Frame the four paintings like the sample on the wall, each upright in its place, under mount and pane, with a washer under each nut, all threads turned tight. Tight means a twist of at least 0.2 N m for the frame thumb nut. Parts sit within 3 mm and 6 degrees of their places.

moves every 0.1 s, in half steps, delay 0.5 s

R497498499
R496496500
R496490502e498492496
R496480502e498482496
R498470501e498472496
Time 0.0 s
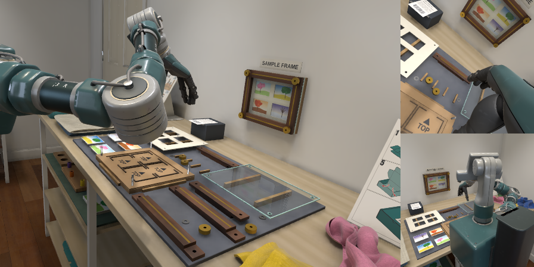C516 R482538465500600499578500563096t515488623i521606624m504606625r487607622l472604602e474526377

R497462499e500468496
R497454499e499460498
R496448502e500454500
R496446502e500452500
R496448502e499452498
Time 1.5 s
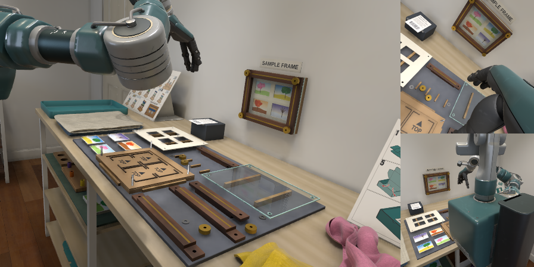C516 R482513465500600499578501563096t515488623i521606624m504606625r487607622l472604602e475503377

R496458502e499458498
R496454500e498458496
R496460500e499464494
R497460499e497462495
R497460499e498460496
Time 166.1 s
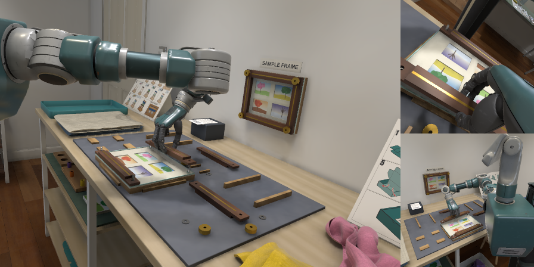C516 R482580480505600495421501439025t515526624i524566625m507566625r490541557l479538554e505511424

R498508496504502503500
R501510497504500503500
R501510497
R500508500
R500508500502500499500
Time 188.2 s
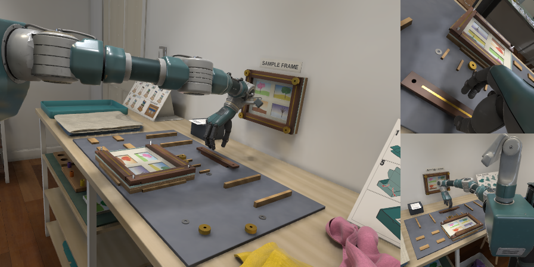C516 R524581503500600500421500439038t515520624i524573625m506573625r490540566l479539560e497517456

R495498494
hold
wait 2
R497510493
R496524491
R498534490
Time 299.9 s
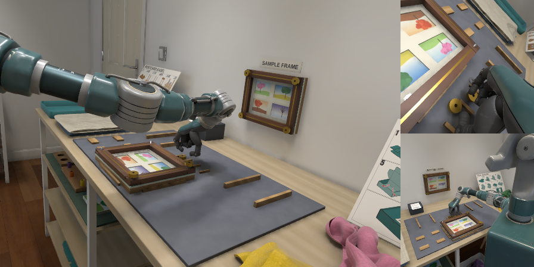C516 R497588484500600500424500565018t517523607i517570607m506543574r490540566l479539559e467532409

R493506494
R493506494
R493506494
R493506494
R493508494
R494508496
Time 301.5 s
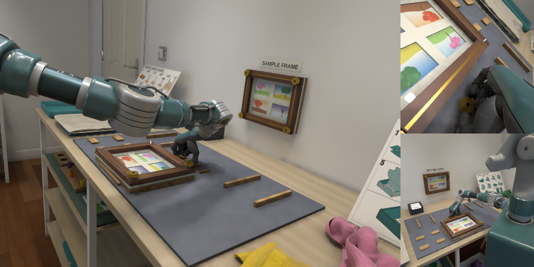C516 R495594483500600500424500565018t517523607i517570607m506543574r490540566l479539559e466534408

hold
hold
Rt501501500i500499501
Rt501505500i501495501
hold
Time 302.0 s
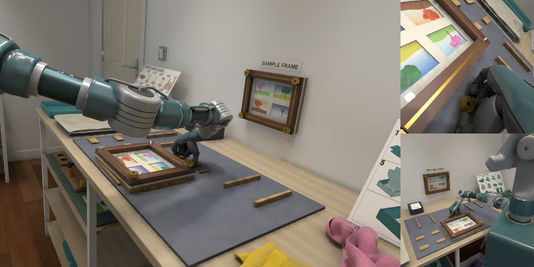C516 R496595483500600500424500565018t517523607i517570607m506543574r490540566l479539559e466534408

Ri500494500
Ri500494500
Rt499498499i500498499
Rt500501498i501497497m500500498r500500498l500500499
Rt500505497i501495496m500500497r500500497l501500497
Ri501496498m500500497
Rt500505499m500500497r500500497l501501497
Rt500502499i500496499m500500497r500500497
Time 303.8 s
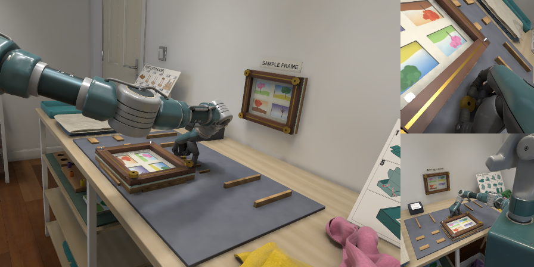C516 R495594483500600500424500565011t518528606i517565608m506544566r490541559l479540553e466534408

R431454495499470498500
R405478492499458498500r500501500
R394492491500454500500e501502488
R389498491501452502500t500503498i501495498m500500499r500501499l500501500e500502496
R387500491500450500500m500500498r500501498l500501499
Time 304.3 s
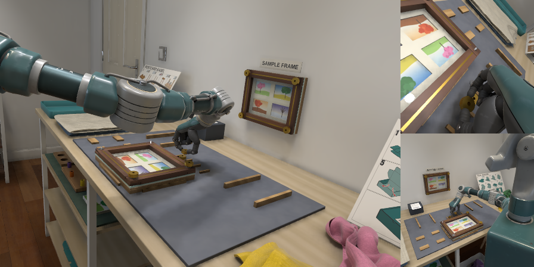C516 R495583483500600500424500565011t518528606i518564608m506544566r490541559l479540553e468530405

R387502491500450500500t500504498i501494497
R389502491500450500500i501493497m500500498r500501498l500501498
R389500491498450501500t500505498i502492497
R390500492498450501500m500501499
R390500492498452501500i501492497e491510537
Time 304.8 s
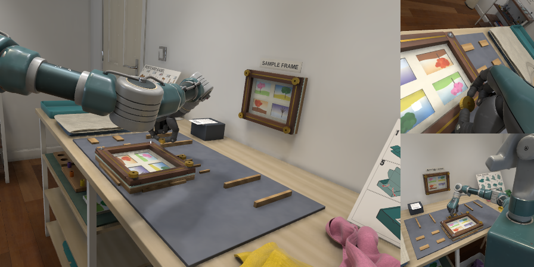C516 R473577481501600500406501535011t518528606i518564608m506544566r490542559l479540553e469529401

R394500491500454500500e490508540
R412498493501462502500t499504498i500494498e490508536
R437500494499472503500t500502498i501496498
R465500497498484501500m500499501l501499501
R486498498500494500500t500501498m500499502r500500501
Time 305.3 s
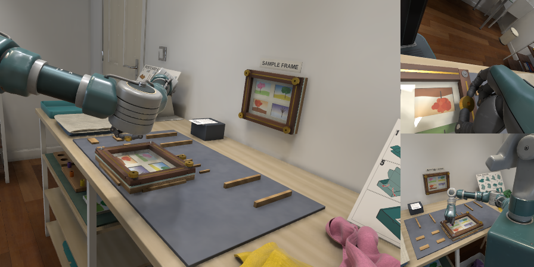C516 R445577480501600500400501491011t518528607i518564608m506545563r490543556l478542551e467532406

R495498498r500499502
Rl500500501
Rm500500501
R500508496
R506520488
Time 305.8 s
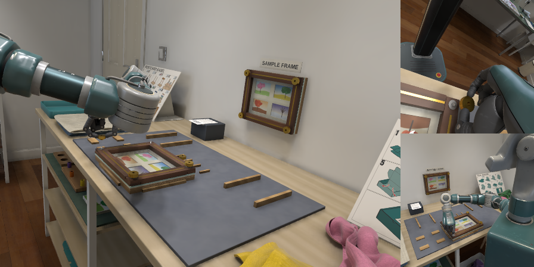C516 R426577478500600500407500462011t518528607i518564608m506545563r490543556l478542551e465534414

R507524486
R504522489
R500514496
hold
hold
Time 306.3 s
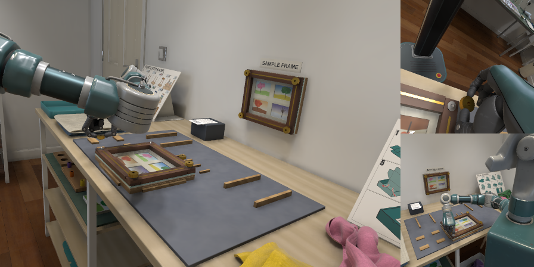C516 R426578478500600500408500462011t518528606i518564608m506544566r490542558l478541553e465534414

hold
hold
R496500497
R495502498
R496506500
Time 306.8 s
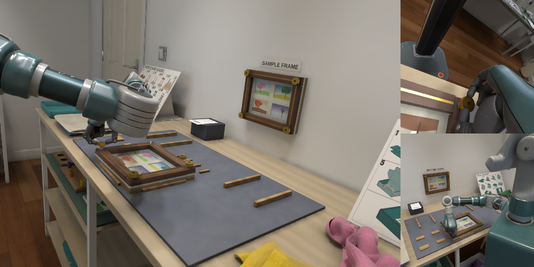C516 R427582476500600500408500462011t518528606i518564608m506544566r490542558l478541553e465536411

R496508500
R497498499t499502499
hold
Rm500500499
Rr499500499
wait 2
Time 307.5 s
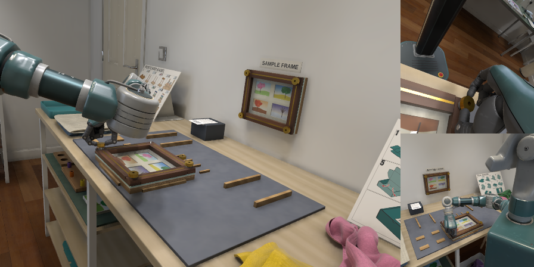C516 R427584476500600500408500462011t518528606i518564608m506544566r490542558l478541553e465536411

R499498498505500502500
R499496498511500504500
R501494497514500507500m500500501r500500501
R499496498516500506500
R501498497516500506500
R499500498513500505500
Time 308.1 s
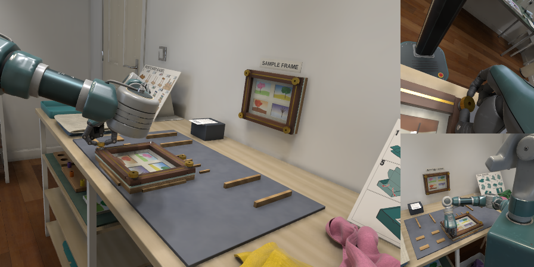C516 R427583476500600500408500462011t517528607i518564608m506544565r490542558l478541553e465536411

R499498498508500503500
hold
hold
hold
R497500499
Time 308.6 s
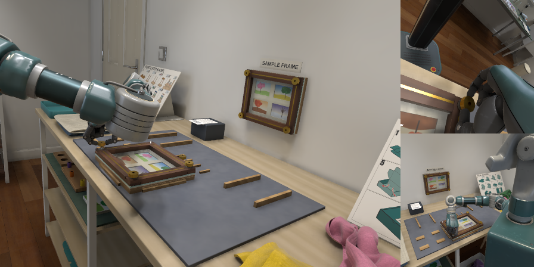C516 R427582476495599513408500462011t517528607i518564608m506544566r490542559l478541553e466536405

R497502499
R496504500
R496506500
R497506499
R497504499
R497504499
R497504499
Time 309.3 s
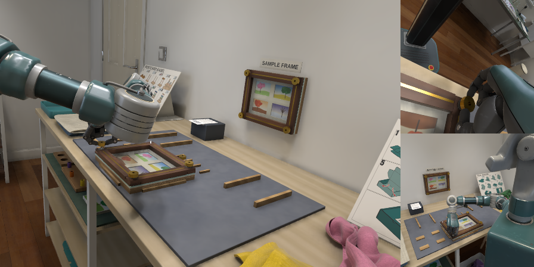C516 R427582476494599515408501462011t517528607i518564608m506544566r490542559l478541553e466536404

R497498499t500503499
Rm500500499r500500499
Rr500501499
Rl500500499
Rm500500499r500501499
hold
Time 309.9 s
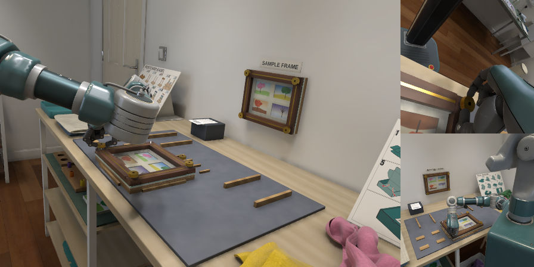C516 R427584476494599515408501462011t517528607i518564608m506544566r490542559l478541553e466537404

R497500499
Rt500501499i500498499
Rt500499500i500501500m500500501
hold
Rt500498500i500502500
Rt500497500i500503500
Rt499495500i499505500r500500501l500500501
Rt499491500i499510500m500499504r500500502l501499504
Rt497487506i497514505m500500506r500497504l500499503
Rt498486512i498516513m500500506r500499503l500500503
Rt499487515i499514516m500500505l500500503
Rt503492511r500500502l501500502
Rt499495506m500500502r500500502l501500502
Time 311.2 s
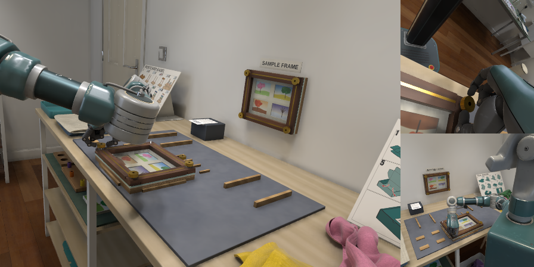C516 R427584476494599515408500462017t517524607i518568608m506544565r490543557l478541552e466537404

Rt500495502r500500502
Rt500494501r500500502l500500501
R501502502491500500500t501492500r500500502l500499501
R499492503483500497500t503491499
R498484505478500495500t502493499r500499501
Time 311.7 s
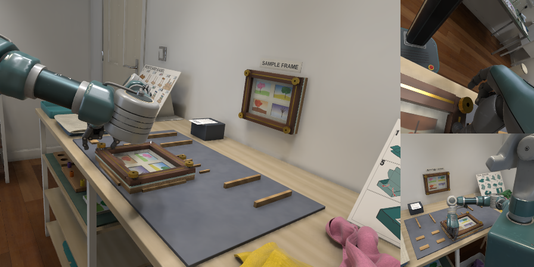C516 R427583476495599516408501462043t515509622i515591625m506544573r490541562l478540557e466537404

R497476504479500492500t499499500r500499501l501499501
R500482500486500493500t498501501
R504492498
R505498497
Rt500501500
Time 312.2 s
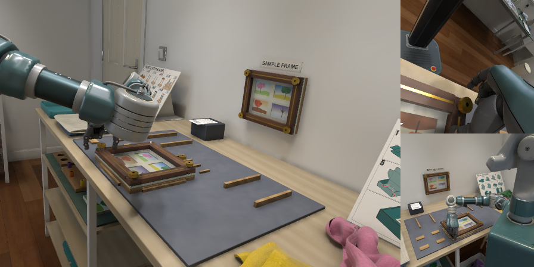C516 R427582476496599510408501462049t516503624i515590626m506544574r490541565l478540559e466536406

hold
hold
hold
R497500499
hold
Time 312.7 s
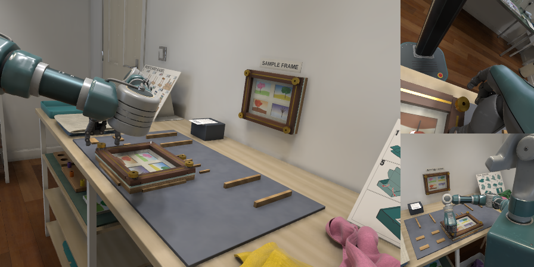C516 R428579476500600500407500462049t515503625i515590626m506544574r490540566l479539560e465535411

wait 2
R509504505
R521506512
R526506523
R522502532
R517498532
R516498524
R519500511i500495500
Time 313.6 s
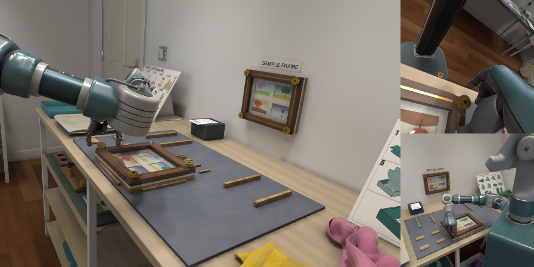C516 R430580477500600500408500462049t515503624i515590626m506544574r490540566l479539560e465535411

R521500499i500495500
R522498485
R520498477i502494501
R513500467i504496501
R505502460
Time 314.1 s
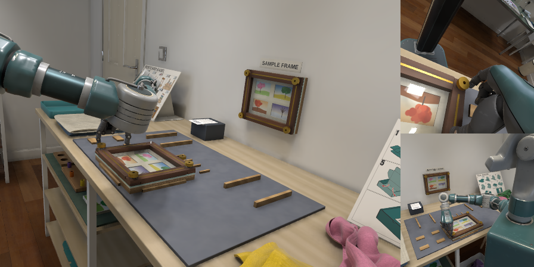C516 R436580484500600500407500462050t515503624i515593625m506544574r490540566l479539560e464535417

R494502463i504504501
R482500475i503506500
R475500490i501506500
R473500499i499503500
R474500510i498504500e497500512
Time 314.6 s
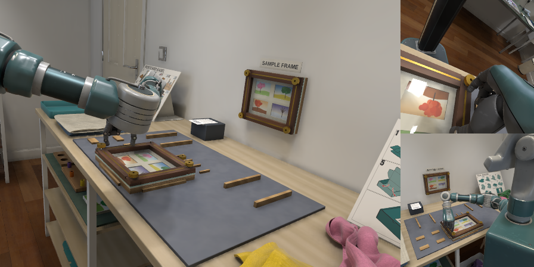C516 R441580480500600501407500463045t515503624i514583625m506544574r490540566l479539560e465535414

R478498519i497502499e495498522
R482498528e493500528
R490498531i497498499
R502498528i497495500
R513500518
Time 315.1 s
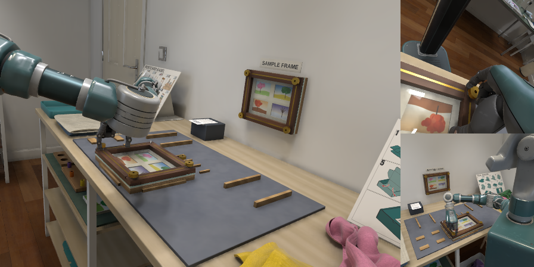C516 R437580476500600500408500462048t515503624i517590626m506544574r490540566l479539560e466535410

R518500509i500496501
R520498500
R521498488i501497501
R520498477i502496501
R514500469
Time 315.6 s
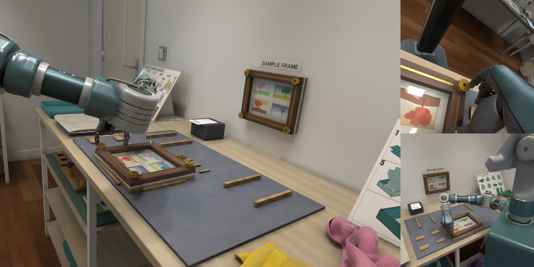C516 R435580483500600500408500462050t515503624i513592625m506544574r490540566l479539560e464535416

R505502460i504500500
R493500466i504505500
R482500475i503507500
R475500490i501508499
R473500499
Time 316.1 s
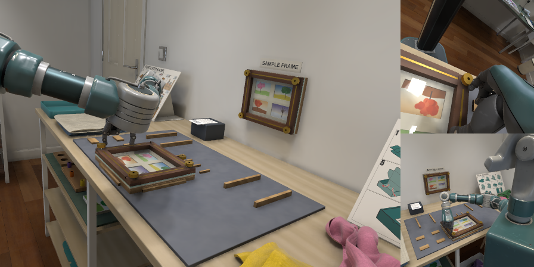C516 R440580482500600501407500463046t515503624i512585626m506544574r490540566l479539560e464535416

R474500510i499505499
R477500517
R484498527i498501500
R492498530i498498500
R501500526i498496501
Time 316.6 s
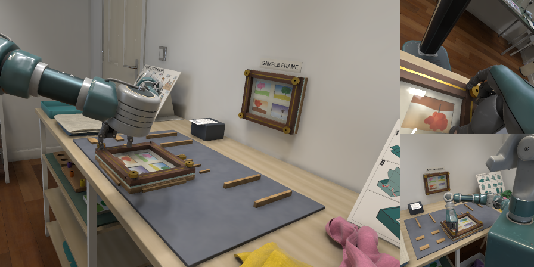C516 R438580476500600500407500462048t515503624i517590626m506544574r490540566l479539560e466535410

R511500519i498495501
R518500509i499495501
R521498499e504490498
R520498486i501497500
R520498477i502496500
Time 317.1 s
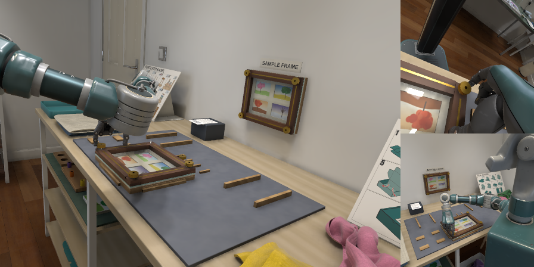C516 R434581482500600500408500462051t515503624i516595625m506544574r490540566l479539560e464536415

R512500470
R505500460i504500500
R492500464i504505500
R482500475i503508500
R475500490i501507500
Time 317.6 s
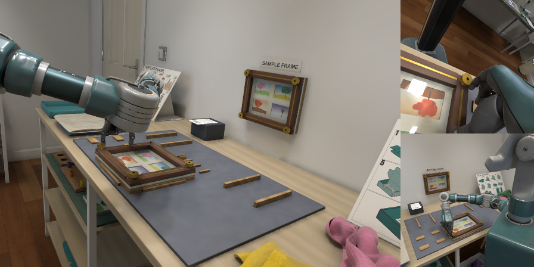C516 R439581483500600501407500463048t515503624i512590625m506544574r490540566l479539560e464534417

R474500501i499504500
R474500510i498503500
R478500519
R484498527i497500500
R492498530
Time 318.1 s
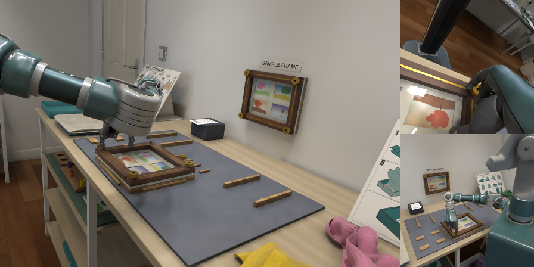C516 R439581476500600500407500462047t515503624i517588625m506544574r490540566l479539560e466534410

R502498528i497495500
R511498519i499495500
R518498509i500496500
R521500499i501497500
R521500488
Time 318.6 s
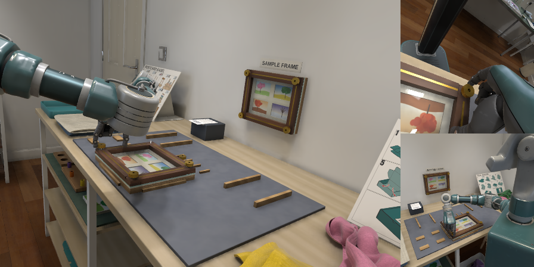C516 R434581480500600500408500461051t515503624i516595625m506544574r490540566l479539560e465535414

R518500478
R512500470i503498501
R505502460i504500501
R494502463i504505501
R482500475i503508500e505496482
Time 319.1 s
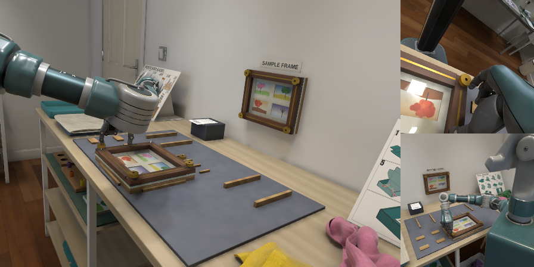C516 R438581484500600500407500462049t515503624i513591625m506544574r490540566l479539560e464535417

R475500490i501508500
R473500499i499503499
R474500510i498503499
R478498519
R484498527i497500500
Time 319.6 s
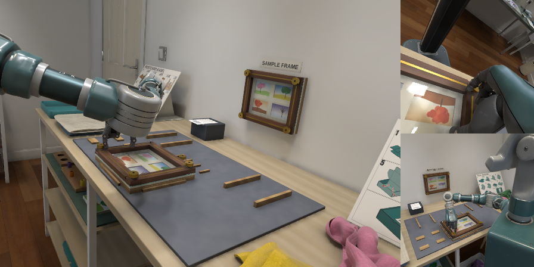C516 R440581476500600501407500463047t515503624i516587626m506544574r490540566l479539560e466535411

R492498530
R502498528i497495500
R511498519i499494500
R518498509
R521498499
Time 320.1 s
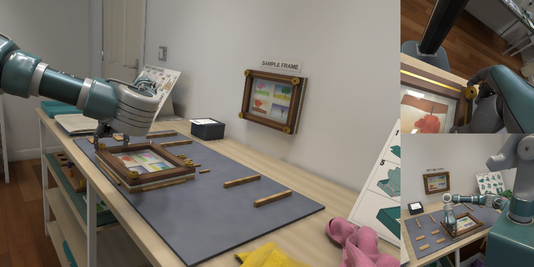C516 R435581478500600500408500462051t515503624i517594625m506544574r490540566l479539560e465535412

R521500488i501498501
R518500478
R512500470i503498501
R505502460i504501501
R492502464
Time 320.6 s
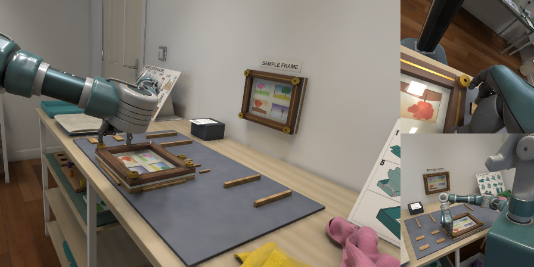C516 R437581484500600500407500462049t515503624i513590625m506544574r490540566l479539560e464535417

R482502475i503508500
R475500490i501509499
R474500497i501509499
R480500500i499508499
Ri499507499
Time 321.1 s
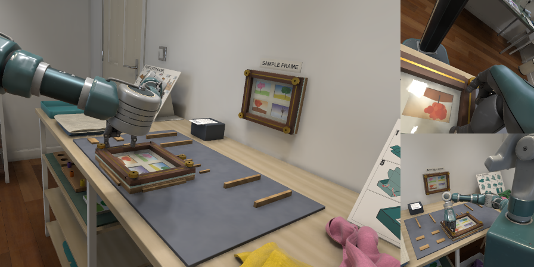C516 R441581478500600501407500463045t515503624i515583626m506544574r490540566l479539560e465535412

R494498501i498503499
Ri498499499
Ri499497500
R495500503i499496501
R493500508i499495501
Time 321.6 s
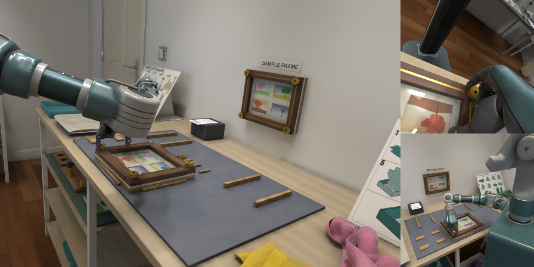C516 R437581476500600500408500462050t515503624i517593626m506544574r490540566l479539560e466535410

R492498511
R492498511i499495500
R491498513i498494500e499494512
R493498514i498493500
R496498515
R500498513i499492501
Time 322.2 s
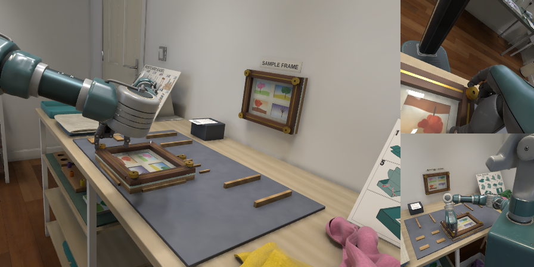C516 R436581477500600500408500462050t515503624i516593625m506544574r490540566l479539560e465536411

R502498513i499491501
R502498510
R506500508i501491501
R508500507
R510498506i502492501
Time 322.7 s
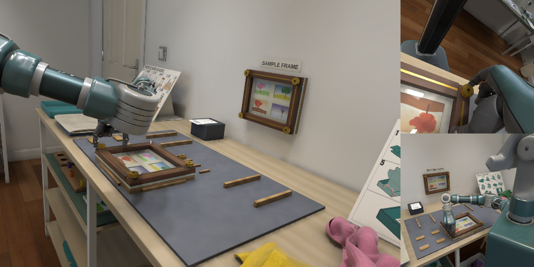C516 R434581479500600500408500462050t515503624i515594625m506544574r490540566l479539560e465535414

R511498504
R513498498i502494500
R514500496
R513500494i503498500
R511498490i503500500
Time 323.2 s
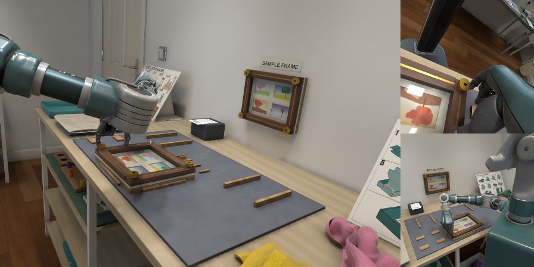C516 R435581483500600500407500462049t515503624i513590625m506544574r490540566l479539560e464535416

R509498487i503502500
R506500484i503504500
R504500485i503506501
R501500484i502508501
R499500483i502510500
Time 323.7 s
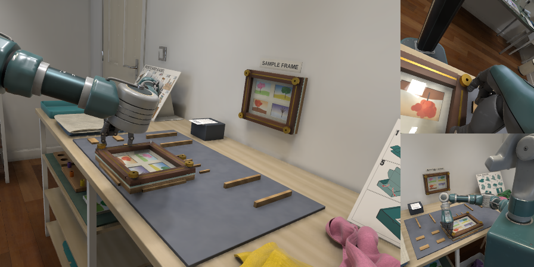C516 R438581483500600501407500462045t515503624i514584625m506544574r490540566l479539560e464535417

R496500482i501511499
R494500483i500513499
R491500486i500514498
R490500487i500515498
R486500489i499515498
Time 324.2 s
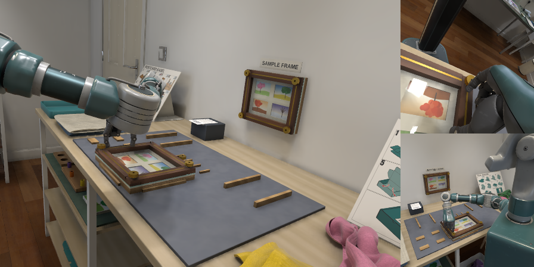C516 R440581481500600501407500463045t515503624i516583626m506544574r490540566l479539560e465535414

R485498492i499513498
R483498497i498508498
R484498499i498503499
R487500500i498494501
R487500502i499491502
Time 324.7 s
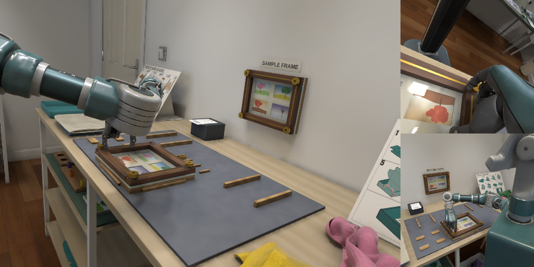C516 R440581477500600500407500462047t515503624i518588626m506544574r490540566l479539560e466535411

R486500504i499492501
R488498508i499493501
R490498511i499494500
R493500512i498494500
R495500513i498493500
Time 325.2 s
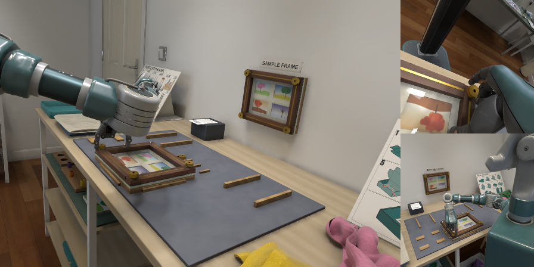C516 R437581477500600500408500462053t515503624i516598624m506544574r490540566l479539560e466535411

R498498514i498492501
R500498513i498491501
R502498513
R503498512i500491501
R507498510i501491501
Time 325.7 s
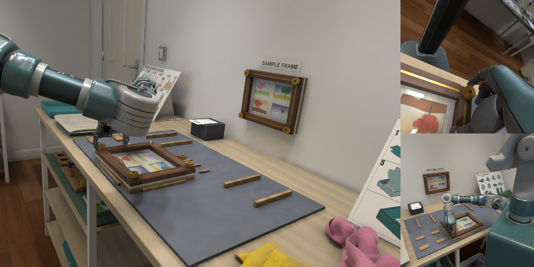C516 R434581478500600500408500461050t515503624i516594625m506544574r490540566l479539560e465536413

R509498509i502492501
R510498506
R512500501
R513500498i502495500
R514500496i503497500
